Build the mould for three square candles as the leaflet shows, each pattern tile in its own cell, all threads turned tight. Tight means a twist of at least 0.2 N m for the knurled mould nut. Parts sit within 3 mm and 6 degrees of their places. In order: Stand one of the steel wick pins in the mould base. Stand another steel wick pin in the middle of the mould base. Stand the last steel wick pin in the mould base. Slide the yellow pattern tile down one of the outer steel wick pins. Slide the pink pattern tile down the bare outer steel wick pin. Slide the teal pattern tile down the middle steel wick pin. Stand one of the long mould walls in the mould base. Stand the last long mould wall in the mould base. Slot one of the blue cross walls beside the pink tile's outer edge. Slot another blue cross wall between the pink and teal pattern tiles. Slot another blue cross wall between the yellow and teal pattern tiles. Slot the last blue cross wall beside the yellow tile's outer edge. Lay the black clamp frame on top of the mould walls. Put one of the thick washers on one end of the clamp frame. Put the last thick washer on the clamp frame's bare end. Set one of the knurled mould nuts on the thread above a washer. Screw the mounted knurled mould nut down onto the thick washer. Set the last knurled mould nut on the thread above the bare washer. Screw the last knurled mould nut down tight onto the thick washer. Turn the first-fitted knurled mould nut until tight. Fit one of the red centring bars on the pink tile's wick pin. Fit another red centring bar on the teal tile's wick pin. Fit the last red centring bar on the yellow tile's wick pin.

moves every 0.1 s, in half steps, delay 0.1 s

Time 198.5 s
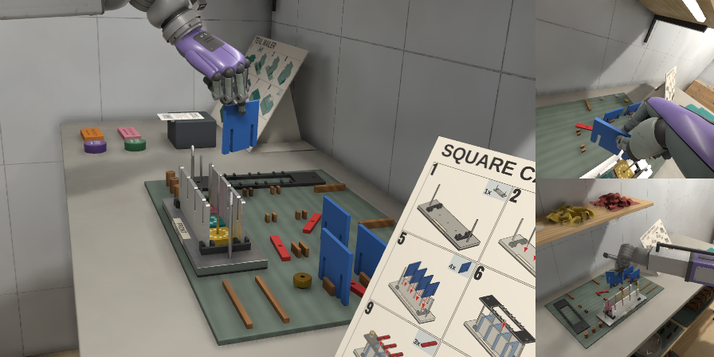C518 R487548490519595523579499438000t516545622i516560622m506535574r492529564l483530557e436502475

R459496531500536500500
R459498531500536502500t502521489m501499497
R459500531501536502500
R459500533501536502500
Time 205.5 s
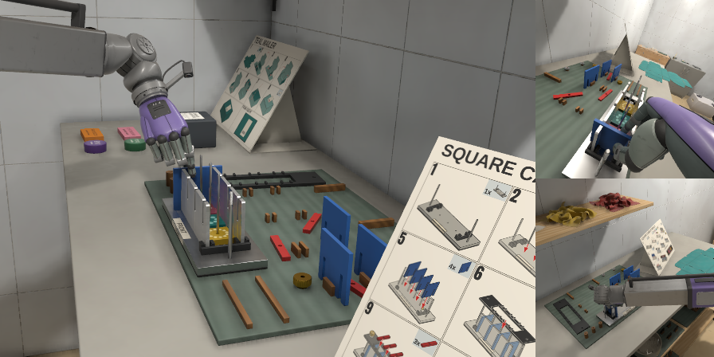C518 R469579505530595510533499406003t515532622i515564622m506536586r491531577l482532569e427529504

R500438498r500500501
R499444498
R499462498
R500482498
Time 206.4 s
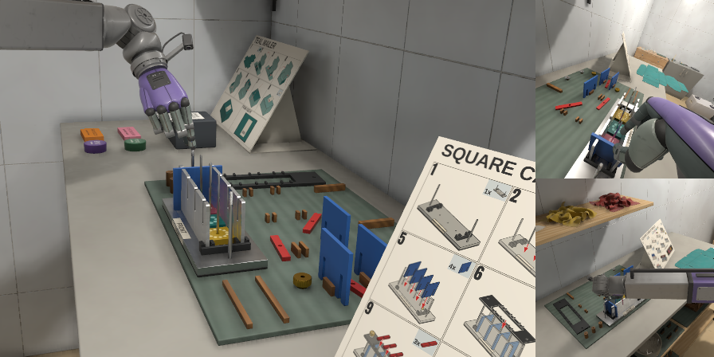C518 R469568505531595510533499406003t515532622i516564622m506536586r491531578l482532570e427520504

R515488489500490498500
R527484482500480500500
R538482475500474500500
R547488469500468500500
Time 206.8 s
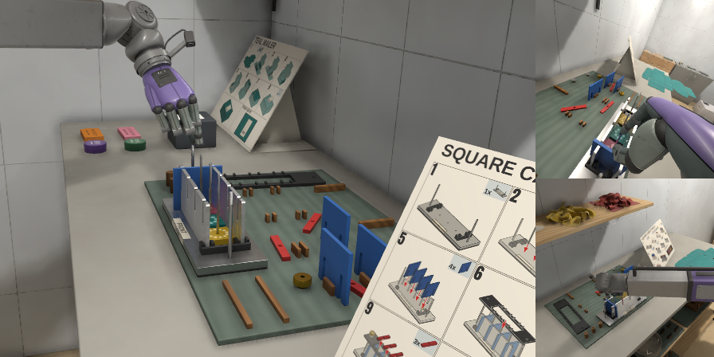C518 R474565503529595514544499410006t515530622i516565623m506536586r491531578l482532570e429518499

R552494468500464500500
R554500466500462500500
R554502466500462500500
R554506466500462500500
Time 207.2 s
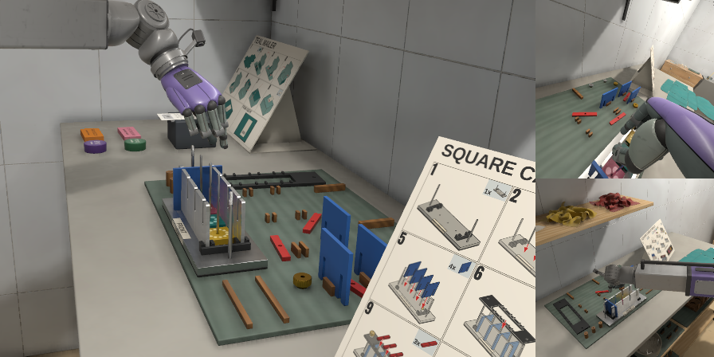C518 R485565497524595520566499425006t515530622i516565623m506536586r491531578l482532570e435517486

R554506466500462500500
R554506466500462500500
R554506466500462500500
R556508467500462498500
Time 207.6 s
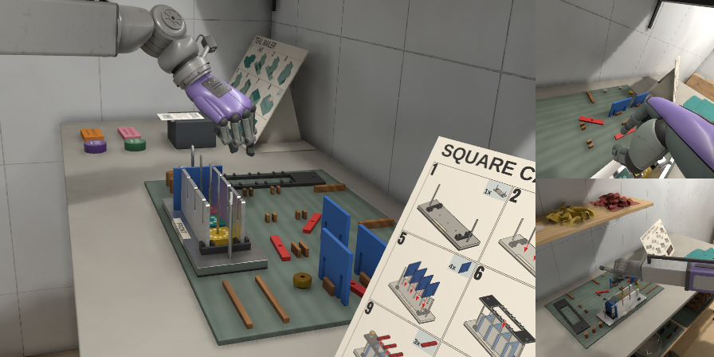C518 R496567491517595525583499444006t515530622i516565623m506536586r491531578l482532570e444518474

R556506467502462499500
R556506467502462500500
R557506465500462500500
R556506467500462500500
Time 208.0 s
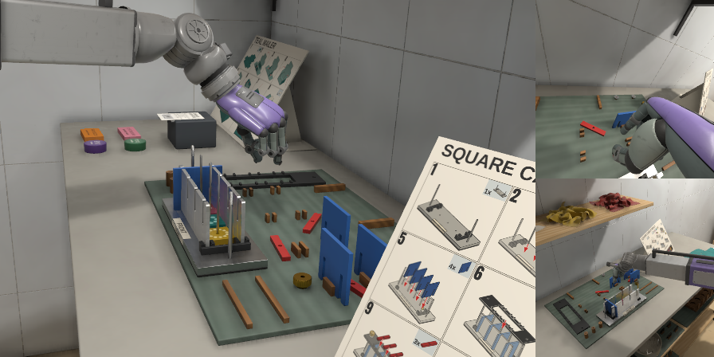C518 R507569485510595529595500468006t515530622i516565623m506536586r491531578l482532570e454520461

R556506469500462500500
R556506469500462500500
R556506467500462500500
R556506467502462500500
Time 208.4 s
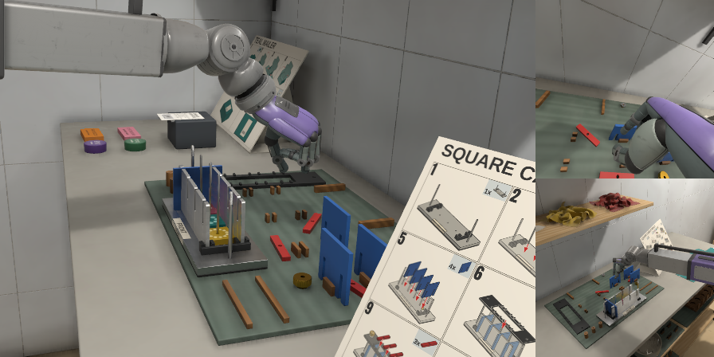C518 R518570479501596530600500495006t515530622i516565623m506536586r491531578l482532570e467521450

R556506469502462500500
R554508468500462500500
R554508468500464500500
R546510473502468500500
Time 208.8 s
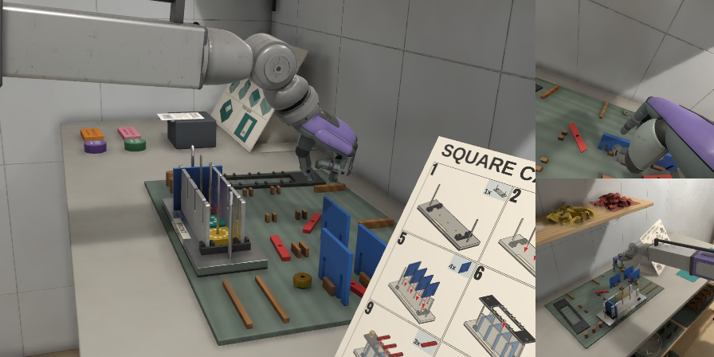C518 R529572473493596529598501521006t515530622i516565623m506536586r491531578l482532570e483523439

R537512478502474500500
R520514485500484500500
R510510492500492498500
R503504497
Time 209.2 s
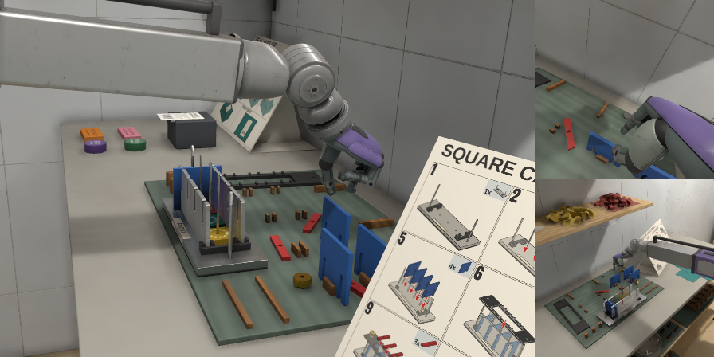C518 R534575470489595528594500534006t515530622i516565623m506536586r491531578l482532570e491525435

R500500498500500500500
hold
hold
hold
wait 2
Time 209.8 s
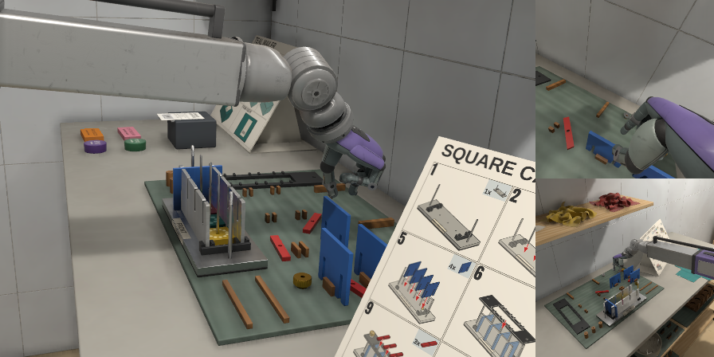C518 R535576470489595528594501534006t515530622i516565623m506536586r491531578l482532570e491526435

R496496499
hold
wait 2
R499504498
R496514499
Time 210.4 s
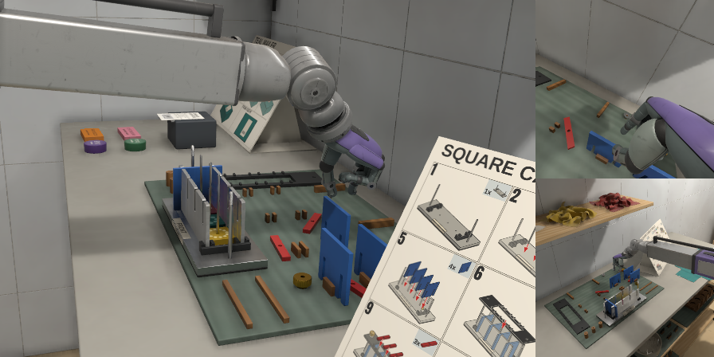C518 R534576470489595528594501534006t515530622i516565623m506536586r491531578l482532570e491526435

R496526499500502498500
R496534501
R496536499
R498528500
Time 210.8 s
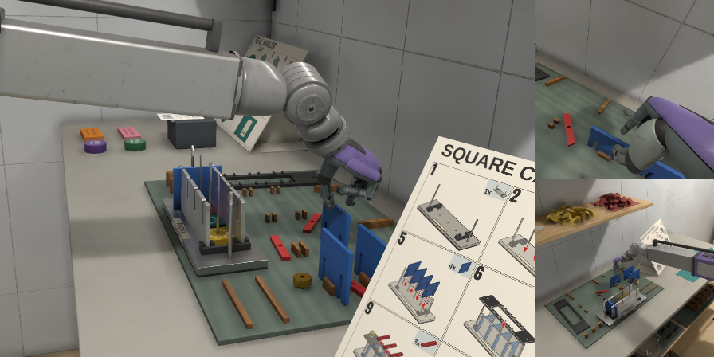C518 R534582471490595528594500533006t515530622i516565623m506536586r491531578l482532570e490532435

R499518498
R498510500
hold
hold
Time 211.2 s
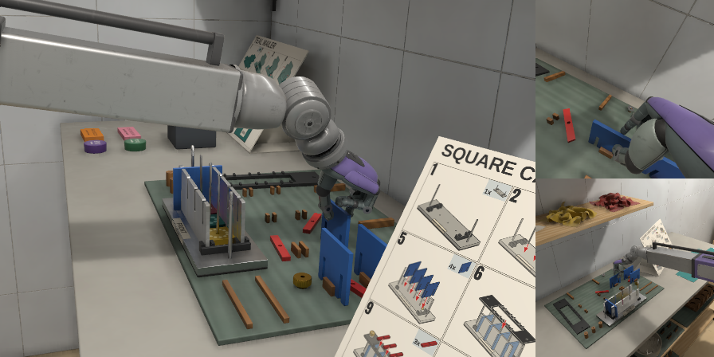C518 R534586471490595528594500533006t515530622i516565623m506536586r491531578l482532570e490534435

R499498498
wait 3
Rt500504500i500497500
Rt500506500i500495499
hold
Rt500505500i501496499
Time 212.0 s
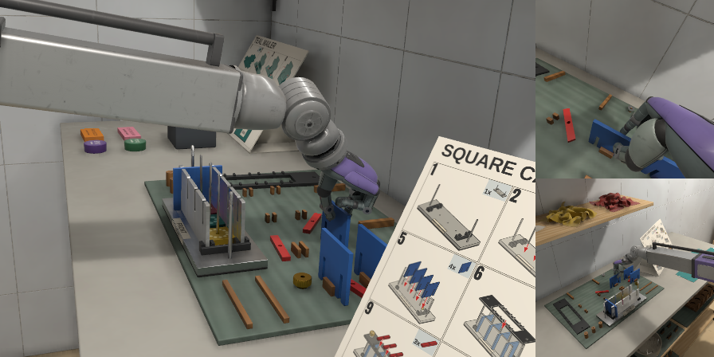C518 R534586471490595528594500533000t515534622i516560622m506536586r491531578l482532570e490534435

Rt500504500i500501500
Rt500504500i499504501
Rt500504500i499505501
Rt500505500
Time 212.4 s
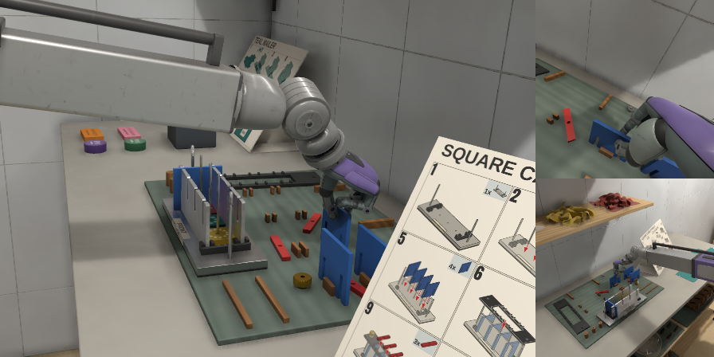C518 R534586471490595528594500533000t515539622i516563622m506536586r491531578l482532570e490534435

Rt500505500i500498500
Ri501496499
Ri501495499
hold
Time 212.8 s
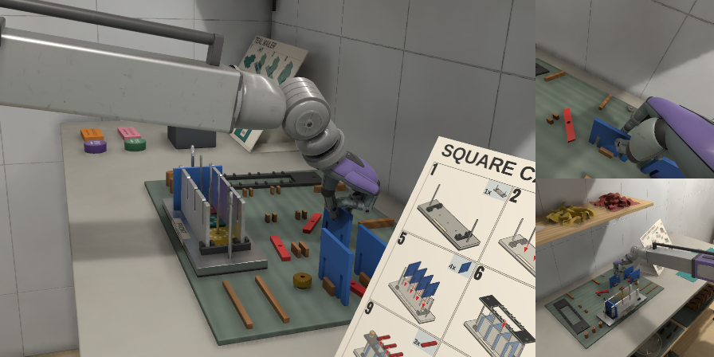C518 R534586471490595528594500533000t516540623i516560622m506537587r491531578l482532570e490534435

Rt499502499i499506501
Rt501510496i500501500m501499499r500499498l501500500
Rt501518492i501491498m501498496r500499496l501500497
Rt502523489i503482495l502499496
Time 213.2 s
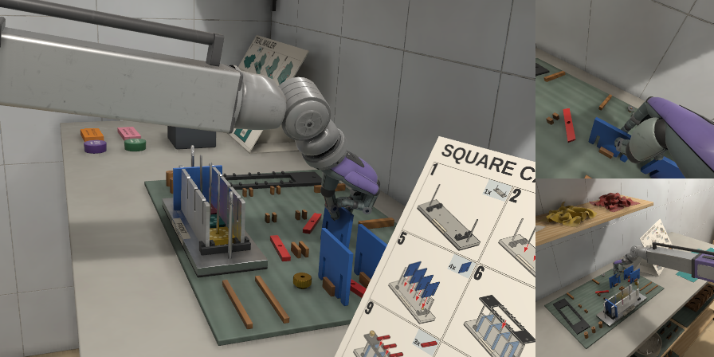C518 R534586471490595528594500533000t517544622i516562622m506537586r491531577l482532569e490534435

Rt501520490m500498496r500499496
Rt501522489i503482494m500498496r500499496l502500496
Rm500498496r500499496l501499496
Rm500498496r500499496l501499496
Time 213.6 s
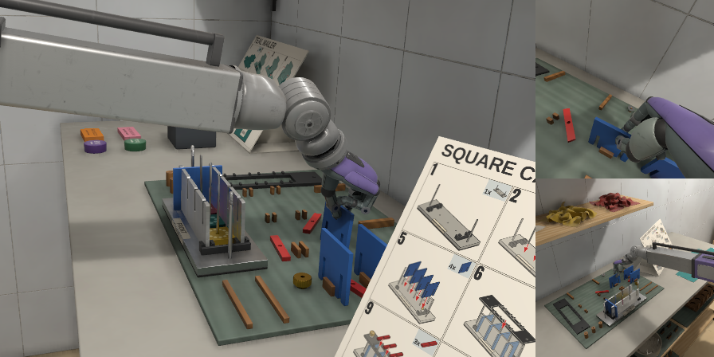C518 R534586471490595528594500533000t517545621i517560622m506537584r492530573l483531564e490534435

Rm500498496r500499496l501499496
hold
Rt501521490m501498496r500499496l501500498
R499496498
R499492498m501498496r500499496l500501498
R499486498
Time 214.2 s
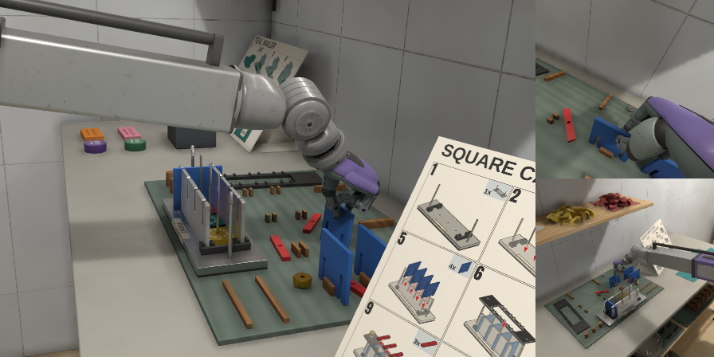C518 R534585471490595528594500533000t517545622i517561622m506537583r492528568l484530559e490534435

R496474499500502500500
R494462500500504500500r500500497l500501499
R485454502500508500500
R478450507500516500500
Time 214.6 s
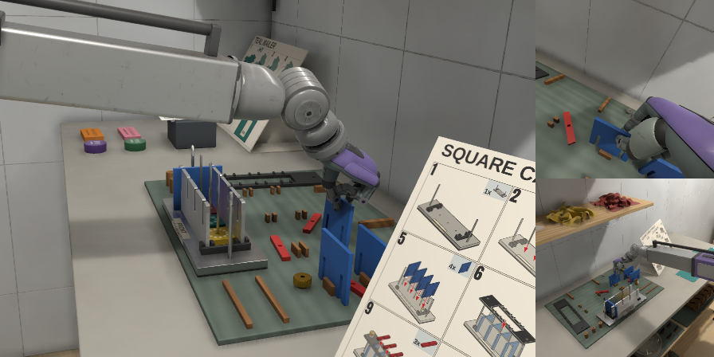C518 R533580471491595528595500531000t517545622i517561622m506537582r492528565l483531557e488529436

R465452509500524500500
R458458512500532500500
R451462514500534500500
R450464516498536500500
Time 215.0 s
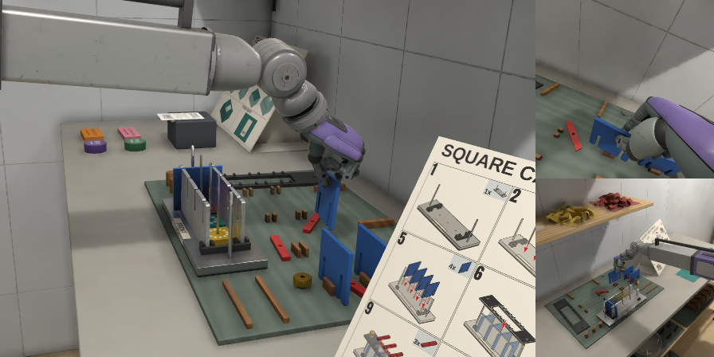C518 R526571473496595530599500513000t517545622i517561622m506537582r492528564l483531556e476521442

R448464516500536500500
R451462514500536500500
R449464514500536500500
R448464516500536500500
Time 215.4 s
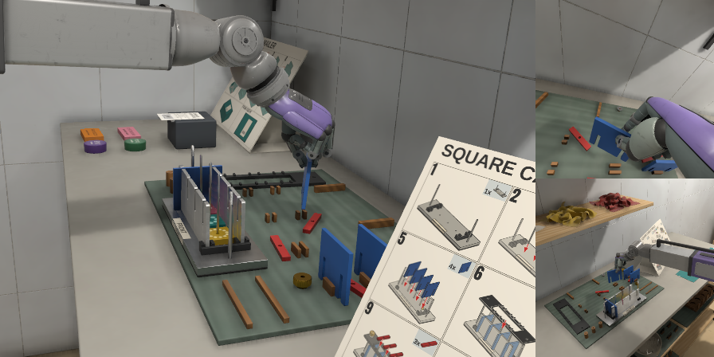C518 R517564476504595530599500488000t517545622i517561622m506537582r492528564l483531556e463515450

R450464516500536500500
R450464516500536500500
R450464516498536501500
R450464516498536501500
